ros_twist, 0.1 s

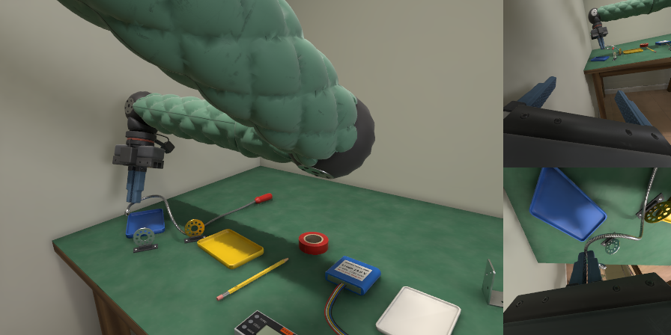R 689 -291 894, -32 21 -93, -55 -84 0, 5. L 408 174 908, 69 -72 -7, -67 -60 -43, 110. Camera -64 -431 1171, 94 -18 -29, -20 -98 -5

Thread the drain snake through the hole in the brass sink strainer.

right_twist: {linear: {x: 0.052, y: -0.162, z: -0.088}, angular: {x: 0.00, y: 0.07, z: 0.14}}
right_gripper: {position: 0.000}
left_twist: {linear: {x: 0.000, y: 0.001, z: 0.000}, angular: {x: 0.00, y: 0.00, z: 0.00}}
left_gripper: {position: 0.110}
